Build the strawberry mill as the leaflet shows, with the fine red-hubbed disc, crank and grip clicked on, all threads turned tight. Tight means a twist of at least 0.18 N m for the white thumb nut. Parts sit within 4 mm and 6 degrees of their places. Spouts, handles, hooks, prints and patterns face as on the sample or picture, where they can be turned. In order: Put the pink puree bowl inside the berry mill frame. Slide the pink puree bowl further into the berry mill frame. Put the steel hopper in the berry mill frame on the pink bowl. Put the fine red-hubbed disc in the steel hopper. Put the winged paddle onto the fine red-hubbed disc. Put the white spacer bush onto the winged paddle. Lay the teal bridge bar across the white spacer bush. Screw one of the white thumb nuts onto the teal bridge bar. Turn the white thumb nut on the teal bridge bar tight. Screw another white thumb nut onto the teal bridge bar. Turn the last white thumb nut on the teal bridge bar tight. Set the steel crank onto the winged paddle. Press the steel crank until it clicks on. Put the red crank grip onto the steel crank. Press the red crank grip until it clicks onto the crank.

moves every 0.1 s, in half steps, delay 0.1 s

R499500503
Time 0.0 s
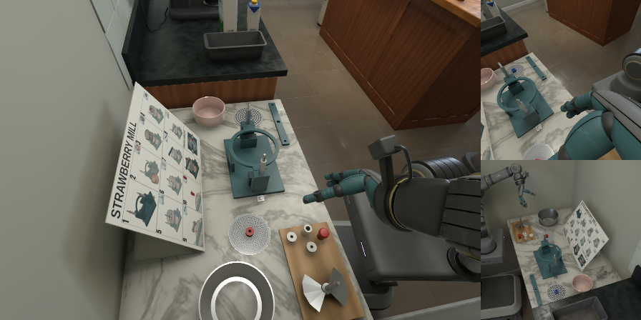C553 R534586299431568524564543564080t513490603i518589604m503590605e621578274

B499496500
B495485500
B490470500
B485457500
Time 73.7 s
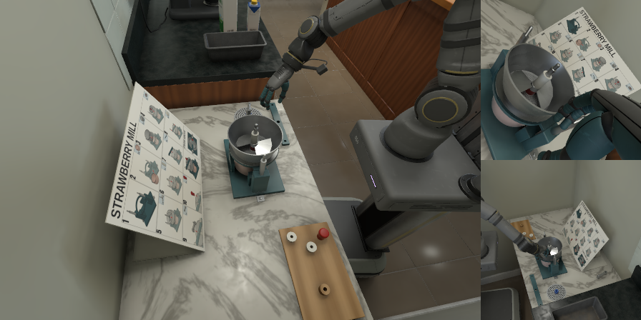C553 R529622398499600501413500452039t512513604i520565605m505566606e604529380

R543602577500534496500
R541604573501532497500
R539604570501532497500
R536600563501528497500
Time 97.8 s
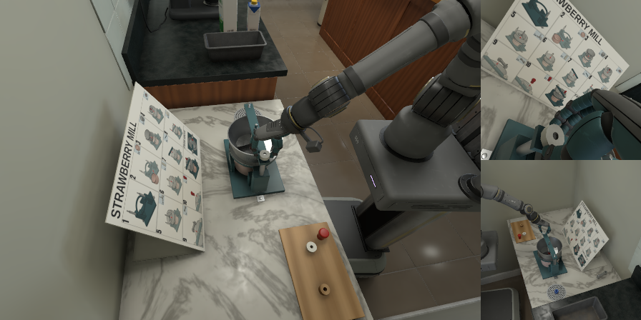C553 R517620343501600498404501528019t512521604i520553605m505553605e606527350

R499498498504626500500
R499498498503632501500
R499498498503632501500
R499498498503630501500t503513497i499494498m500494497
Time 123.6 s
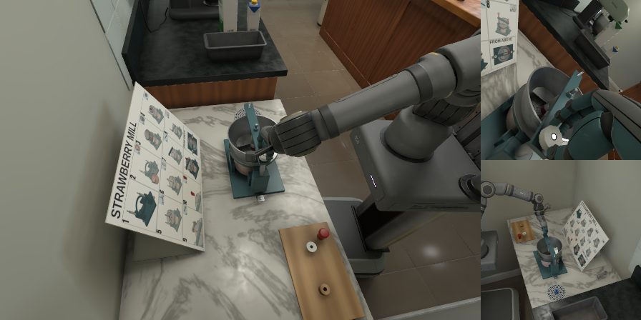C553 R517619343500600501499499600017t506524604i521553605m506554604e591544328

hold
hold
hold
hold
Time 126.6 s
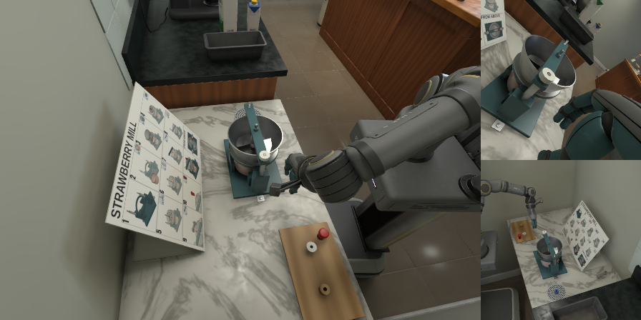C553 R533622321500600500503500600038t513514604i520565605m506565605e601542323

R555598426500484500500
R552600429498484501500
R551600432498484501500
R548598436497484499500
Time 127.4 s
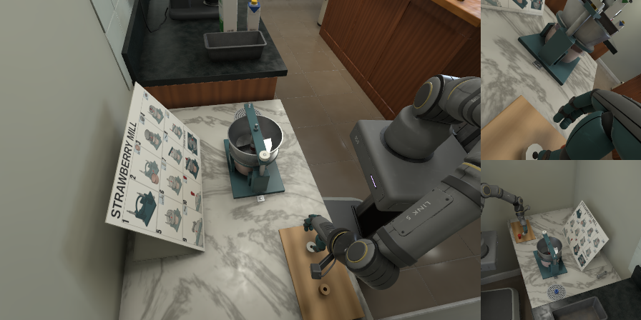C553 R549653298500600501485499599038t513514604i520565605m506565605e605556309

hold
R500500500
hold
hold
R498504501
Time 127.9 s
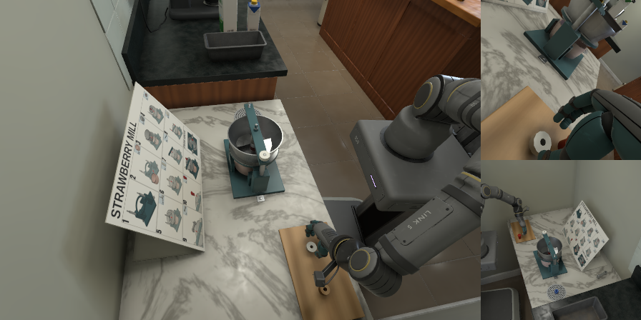C553 R551655297500600500484500599038t513514604i520565605m506565605e605558308

R498512501
R499524498497500499500
R499532498t500502500i500498500m499498500
R500532500t500505500i500496500m499496500
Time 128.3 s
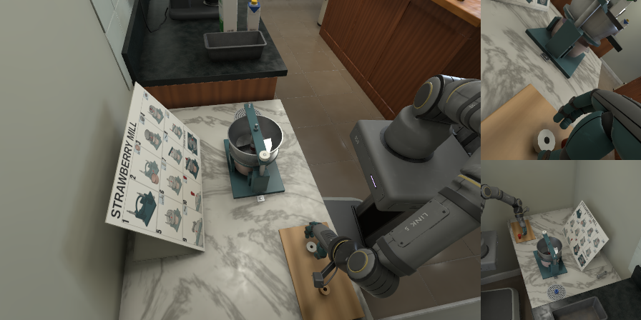C553 R551658296500600500484500599038t513514604i520565605m506565605e605559308

R498526501
Rt500504500i500496500m500496500
Rt500503500i500496500m500496500
Rt500503500i500496500m500496500
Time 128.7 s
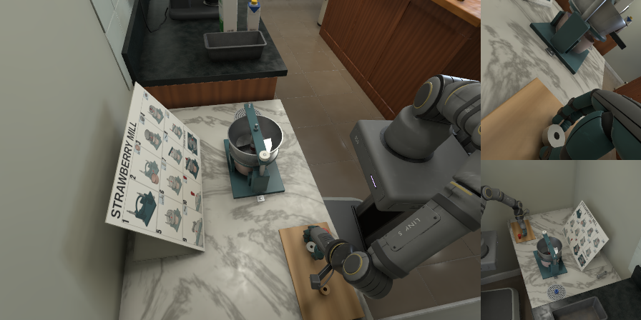C553 R551662296500600499484501599029t513519604i520560605m505560605e603562306

Rt500503500i500496500m500496500
Rt500503500i500496500m500496500
Rt500499500i500496500m500496500
Rt500501500i501500500m501500500
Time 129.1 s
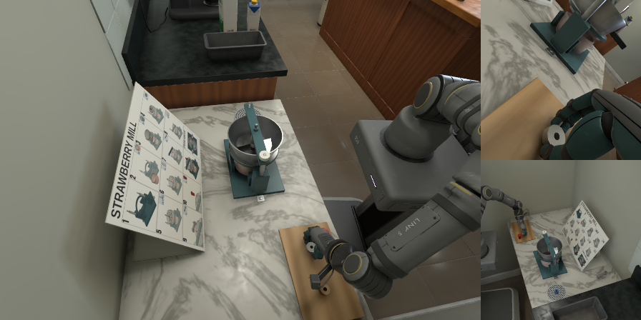C553 R550662296500600499484501599023t513520604i520555605m505556605e603562306

Rt500507498i500499499m500499499
R499496503t501513497i500498499m500497499
R499488503t501513497i499496499m500495498
R497468508500498500500i499495499m500494498
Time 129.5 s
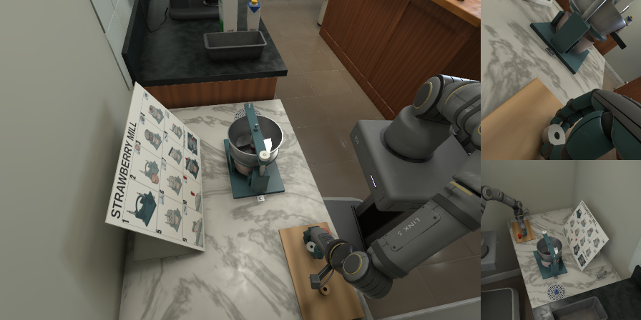C553 R550661296500600499484501599021t513523604i520556605m505557605e603562307

R494444514500494500500t501510498i499494499
R487424533500488500500
R479410553500480500500
R471406572500472500500
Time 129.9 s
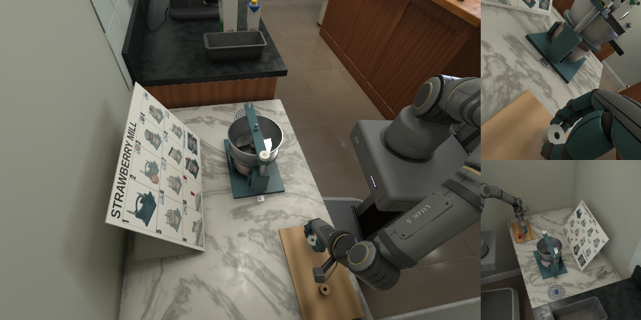C553 R549653299500600499480501598021t513522604i520556605m505556605e605556309

R465406587500468500500
R460408596500466500500
R458410599500464500500
R457414602500462500500
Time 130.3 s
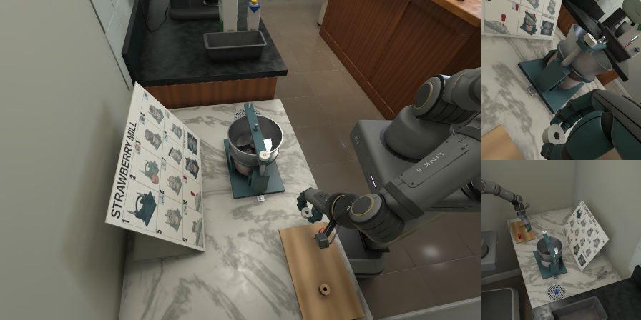C553 R543637313500600499462501593021t513522604i520555605m505556605e608542319

R458416604500460500500
R457420606503460501500
R456422609501460502500
R454426610501460502500
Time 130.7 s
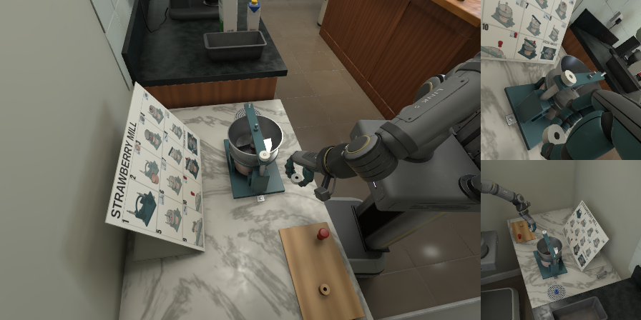C553 R536623330500600499442501582021t513522604i520555605m505556605e611531335

R453430613500458500500
R451436616500458500500
R450442619500456500500
R449450622500454500500
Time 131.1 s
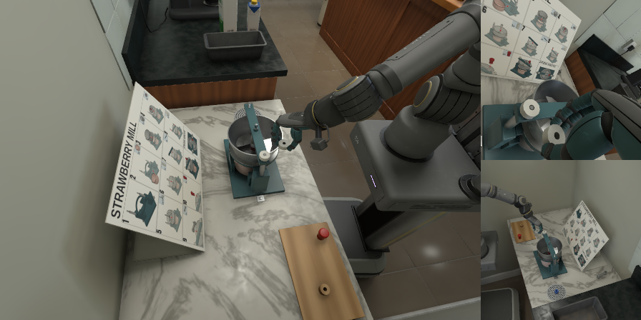C553 R527610351501600498422502563021t513522604i520555605m505556605e615524356

R450458623500452500500
R450470623500454500500
R451482621501456502500
R449496617501456502500
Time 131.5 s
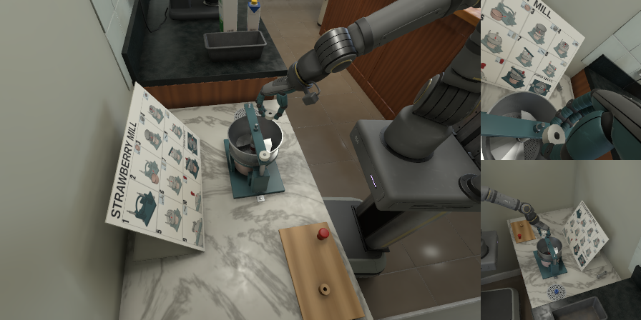C553 R520605368502600497410503543021t513522604i520555605m505556605e615524360

R448514615502456504500
R451530612502458504500
R458542599500464504500
R468544579499472503500
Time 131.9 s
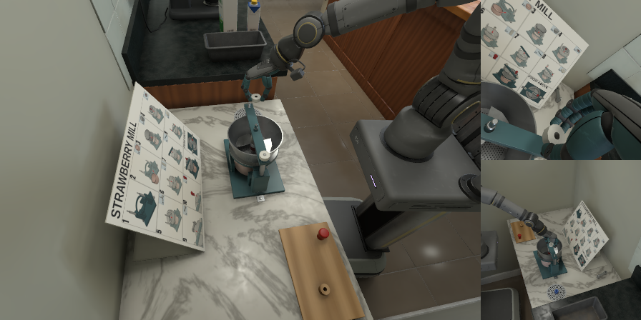C553 R512607387502600499402502520021t513522604i520555605m505556605e605526360

R481540547499482503500
R491530522
R496518506
hold
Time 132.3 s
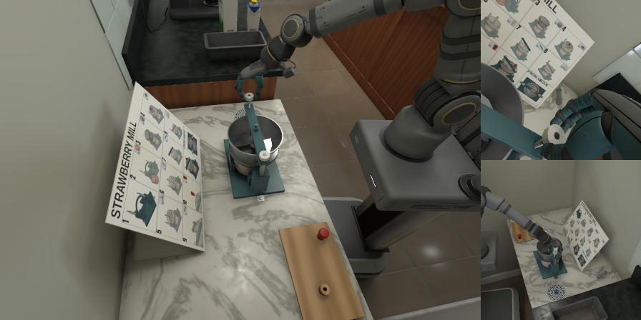C553 R508614395501600498401501510021t513522604i520555605m505556605e596530365

R500502500
hold
hold
R502500499t502511497
R504504498498500501500
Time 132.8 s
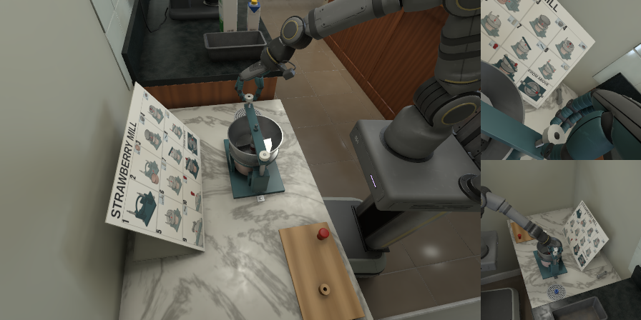C553 R508614395500600498401501510021t513522604i520555605m505556605e596530365

R504508498
R504514498496500502500
R502516499
R500516500t501507499i499496499m500496499
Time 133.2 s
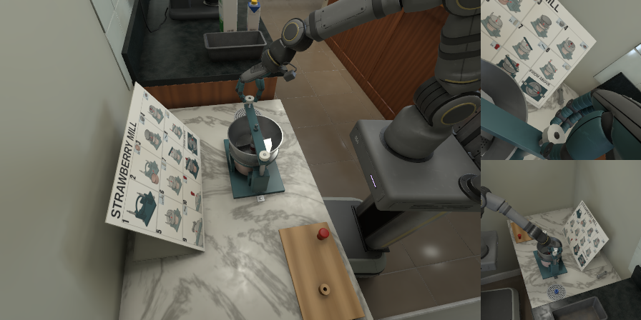C553 R509616395500600497401500510021t514522604i520556605m505556605e596530366

hold
hold
hold
hold
R500504500502500499500t501510497i500495498m499495498
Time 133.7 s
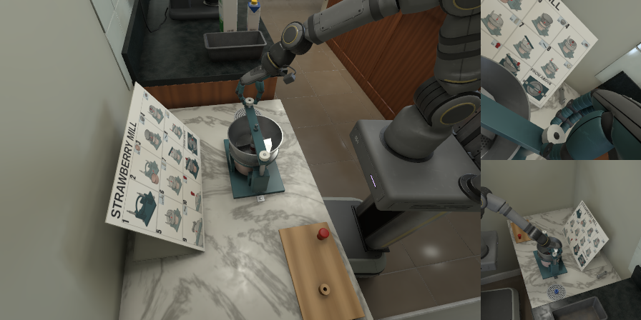C553 R509618394499600497401500510021t514522605i520556605m506556605e595530366

R500508500504500500500t501511497
R499510498t501513497i499493499m500493498
R497510499504504500500t501512497i499493499
R500508500504522498500
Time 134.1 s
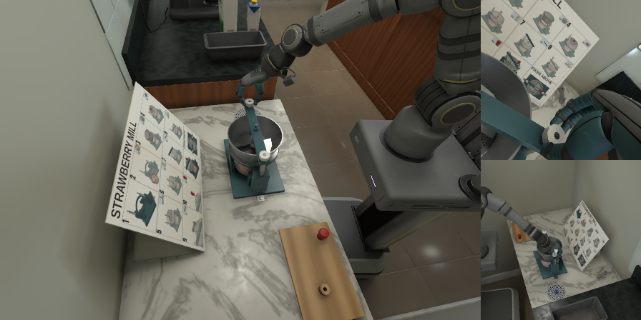C553 R509619394499600499401500510020t514522604i520555605m505556605e595530366

R500506500503548496500
R500508500501572497500t501514496i499493498m499492497
R500508500501590497500t501515496i499492498m499491497
R501506502502604499500t502517495i498491497e455572333
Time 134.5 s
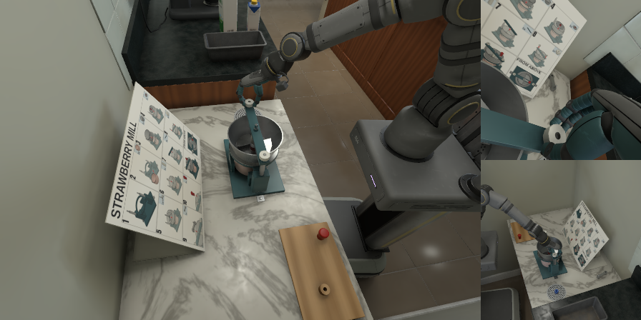C553 R509620394501600499410501543019t513523604i520554605m505556605e592532354

R500502500502614499500
R500500500503620501500t501517495i498492498
R500500500505624502500
R500500500504626500500
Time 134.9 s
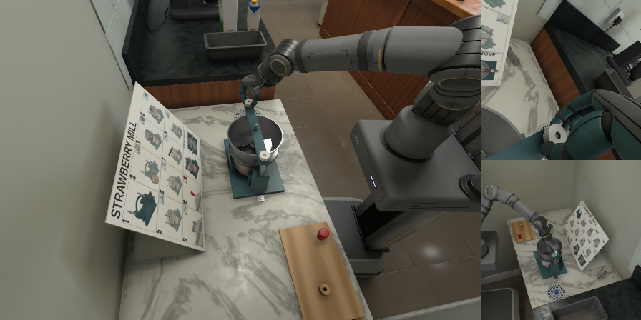C553 R508619394501600498455502589019t514523604i520555605m505556605e583551329

R500500500504626500500t501516495
R501502502502616499500t501507498i500496499m500496499
R501502502502600499500t501500500i500500499m500499500
R503502501502570499500t501499500i500501500m500501500
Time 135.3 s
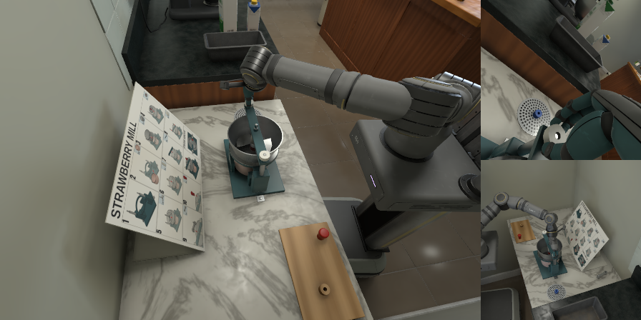C553 R508619395500600499514501599020t513523604i520555605m505557606e575565327

R504502503t501498500i499502500m500501499
Rt500498500i500502500m500502499
Rt500497500i500503500m500503500
Rt500495500i500505500m500504500
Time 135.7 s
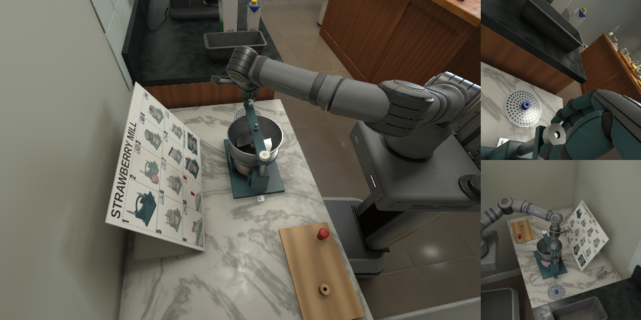C553 R509620395500600500537500593026t514520604i520558605m505559605e570570331

Rt499496500
hold
hold
R501500502500476500500e513492482
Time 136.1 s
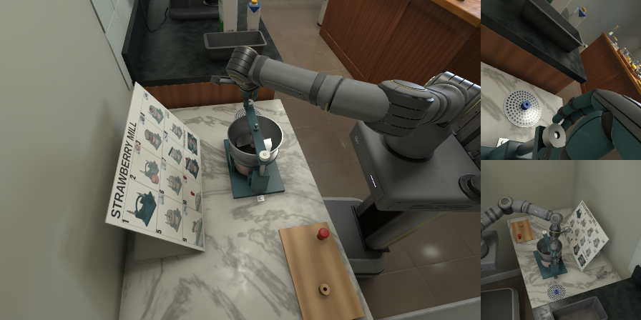C553 R509620395500600500536500593033t513517604i520562605m505562605e570570331

R501500502500448500500m501501500
R501498502498414501500
R501498502500392500500e559428466
R501498502500378500500
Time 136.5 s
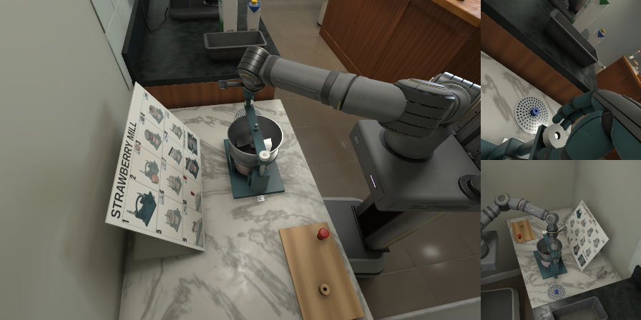C553 R508620395500600499505501600034t513516604i520562605m506563605e574566327

R501500502502374499500
R501504502500372500500
R500504500500372500500
R499500498501380502500
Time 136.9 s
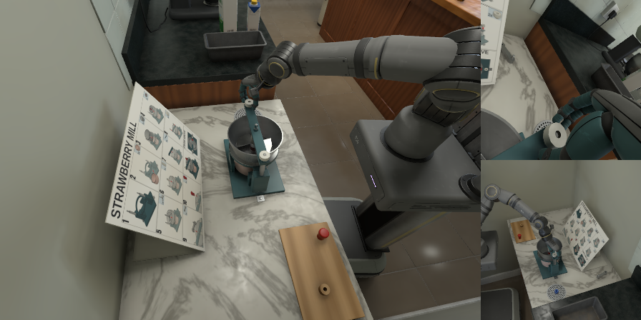C553 R509621395502600499438502578034t513516604i520562605m506563605e584548331

R497492499502386504500e552420671
R496486500500390504500e540454652
R496486500500386504500m500499500e520482626
R494488501500380504500e498504599
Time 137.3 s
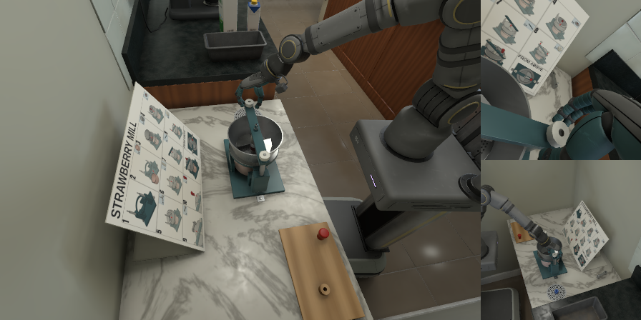C553 R509621394502600500403502524034t513516604i520562605m506563605e592532358

R496492500499374503500e475524580
R496496502497370504500e456540569
R498498501496368502500
R501500502496368502500
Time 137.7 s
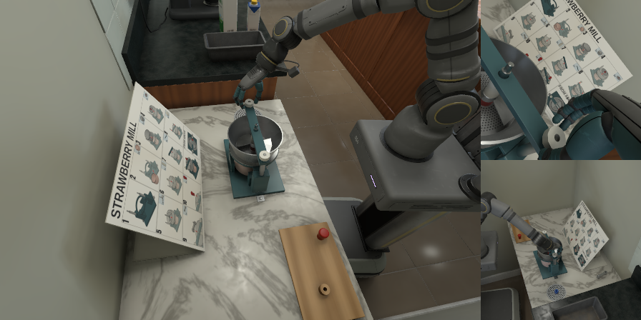C553 R508619394500600501416501446034t513516604i520562605m506562605e588536375

R503502501497370499500
R504502503497380499500t500505500i500495500m500495500
R504502503499396498500
R504502503499420498500t500501500i500495500m500495500
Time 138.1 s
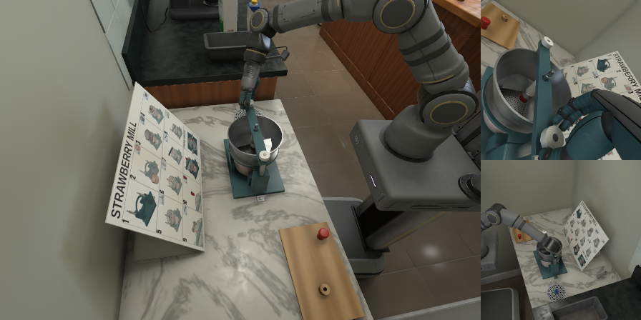C553 R509619394500600500471500404028t513519604i520559605m506559605e578548384

R502502499500452500500t500498500i500495500m500495500
R500500500500476500500i500495500m500495500
Ri500495500m500495500
R500500500500508500500i500494500m499500500
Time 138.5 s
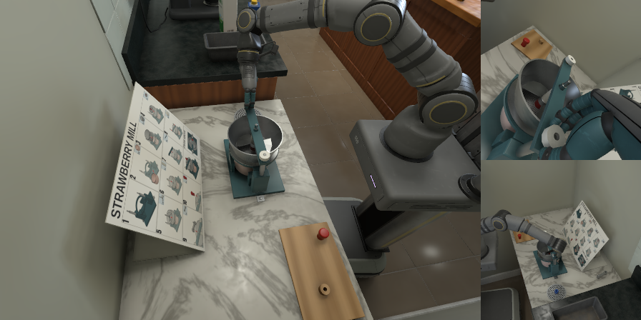C553 R509620394500600500493500400024t513517604i520554606m506554605e574554385

R500500500500534500500t500505499i500498499m500499499
R499500503500566500500t500511498i499496498m500496498
R499500503500596500500t501517496i498493497m500493497
R498498501500616500500t502514497e558420455
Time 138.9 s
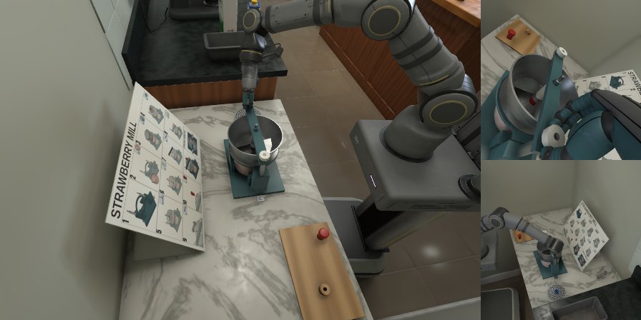C553 R508620394500600500471500404021t512520604i520553605m505553605e577550384

R500498500500626500500t502510498i499494498m500495498
R500498500500628500500t502511498
R501498502500630500500t502513497i499493498
R501498502500628500500t503515496m499494498
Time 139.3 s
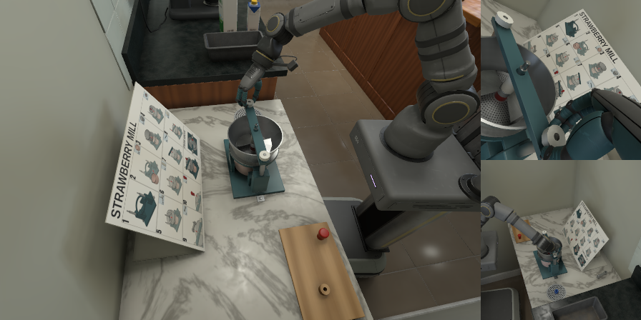C553 R508620395501600500415500447020t512520604i520553605m506553604e586537377

R503500501502626499500t503516496i499492498
R503500501502622499500m499493497
R502502499500616500500i498491497
R500502500501610502500e476530358
